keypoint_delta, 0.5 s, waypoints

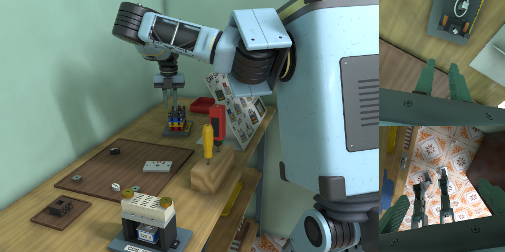R 496 271 1164, 0 100 0, 98 0 18, 110. L -91 426 1204, -2 100 0, 100 2 -8, 23. Base. Camera 572, -2 39 92, 100 4 0

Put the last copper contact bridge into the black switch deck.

R500500500 L469535321505500502496501493
